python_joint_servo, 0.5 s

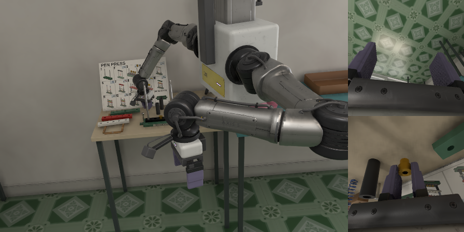R joints 26 89 -81 85 79 -46 -40, 217 -695 808, -18 -19 -97, 71 -71 0, 20. L joints 65 90 -61 130 93 -93 41, 340 421 1119, 0 0 -100, 0 -100 0, 94. Torso joints 412. Base. Camera 545 1091 1628, -23 -86 -45, -95 30 -8
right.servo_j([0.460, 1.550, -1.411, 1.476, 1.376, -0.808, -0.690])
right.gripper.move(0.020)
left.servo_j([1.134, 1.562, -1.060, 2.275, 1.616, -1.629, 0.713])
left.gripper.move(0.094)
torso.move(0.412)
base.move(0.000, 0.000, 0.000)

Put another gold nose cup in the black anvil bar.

right.servo_j([0.536, 1.843, -1.400, 1.917, 1.204, -0.841, -0.886])
right.gripper.move(0.000)
left.servo_j([1.135, 1.562, -1.059, 2.274, 1.617, -1.631, 0.714])
